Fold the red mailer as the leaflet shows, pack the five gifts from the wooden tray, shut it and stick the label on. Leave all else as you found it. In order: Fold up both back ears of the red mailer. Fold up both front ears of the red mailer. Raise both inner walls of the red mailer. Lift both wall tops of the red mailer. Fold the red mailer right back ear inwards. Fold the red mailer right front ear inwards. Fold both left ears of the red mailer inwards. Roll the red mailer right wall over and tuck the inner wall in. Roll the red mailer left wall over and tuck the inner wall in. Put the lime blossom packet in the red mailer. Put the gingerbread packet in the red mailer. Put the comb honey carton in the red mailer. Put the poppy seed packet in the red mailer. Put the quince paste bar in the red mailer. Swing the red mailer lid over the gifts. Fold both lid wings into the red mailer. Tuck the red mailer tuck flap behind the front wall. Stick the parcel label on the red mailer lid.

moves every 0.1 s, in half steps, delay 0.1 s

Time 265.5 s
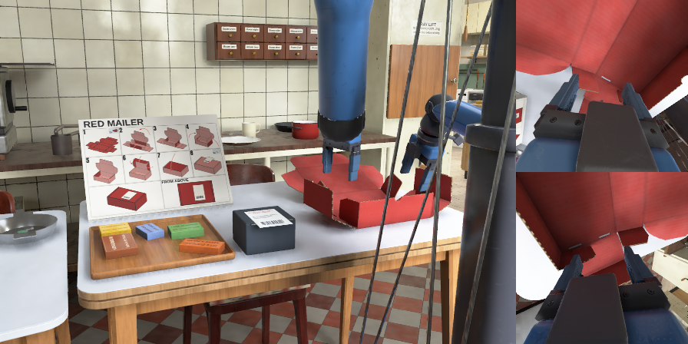C513 R611583573488593536469462587079e639536476 L556578572499600507559507420082e541528489

L456520514496544505500
L472528505499524502500
L486522501499510502500
L497508500
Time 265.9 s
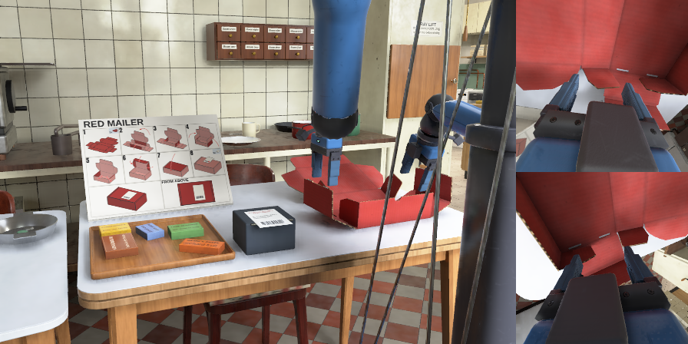C513 R611583573488593536469462587079e639536476 L547583574499600505534505406082e538527492

hold
hold
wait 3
L502500504
hold
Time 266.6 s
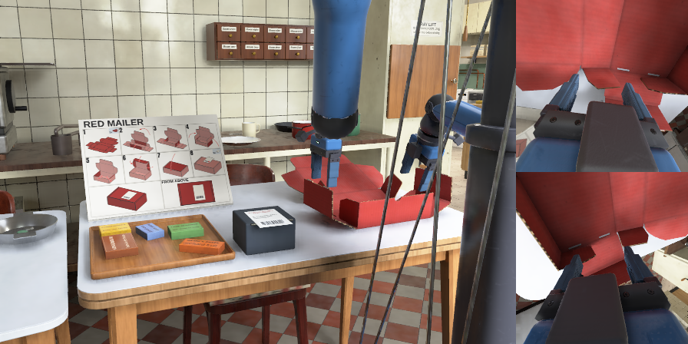C513 R611583573488593536469462587079e639536476 L547583574498600505534505406082e538527492

hold
L502502501
hold
L503512497500498500500
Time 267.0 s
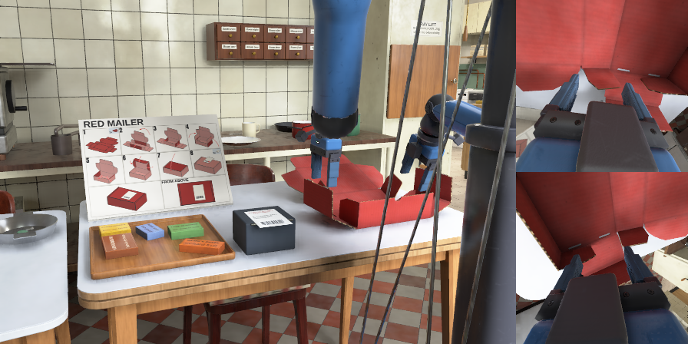C513 R611583573488593536469462587079e639536476 L547583574498600505534505406082e538527492

L504532493500496500500
L503534487500496500500
L506516481498498499500
L512496474494500498500
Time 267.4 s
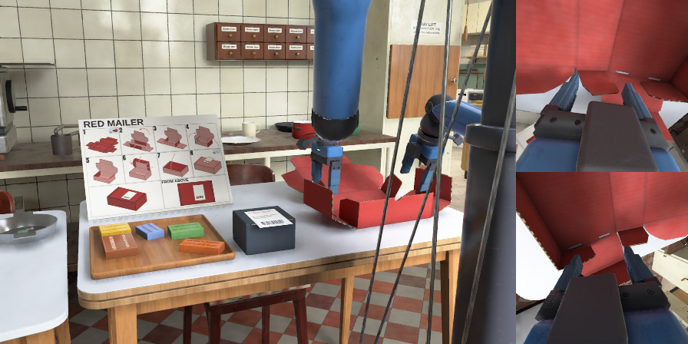C513 R611583573488593536469462587079e639536476 L547588572498600505536505407082e538528491

L516484464491500498500
L519482458491500498500
L521488452488500495500
L521494452487500494500
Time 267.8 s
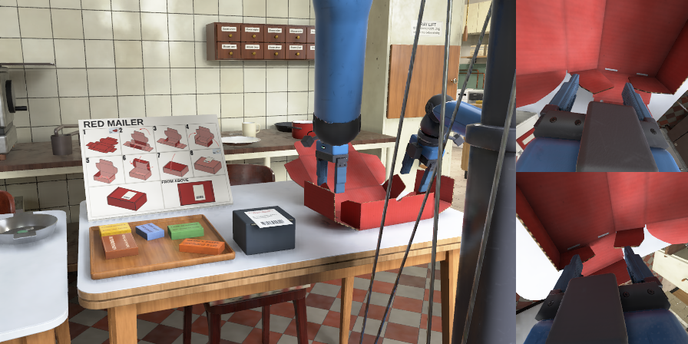C513 R612583573488593535469463587080e639536475 L551585563500600499536499407082e538530486

R502520494 L520504453486500495500
L517512456486500495500
L516520461488500495500
L511528472496500499500
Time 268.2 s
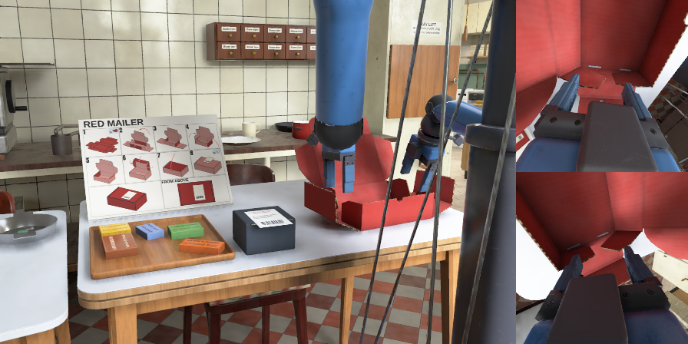C513 R612583573488593536469463587079e639536475 L554584554503600492536491407081e538531482

L506532487503500503500
L503536497507500504500
L500540500509500502500
R500510497 L499540502503500500500
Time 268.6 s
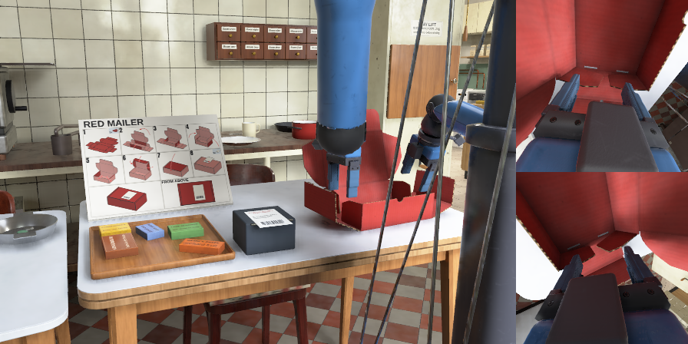C513 R612583572488592536469462587079e639536475 L556585552500600500537500407080e538533476

R501490498 L499536502496502499500
R509470505487504502500
R525448511469510502500
R539446513461522508500
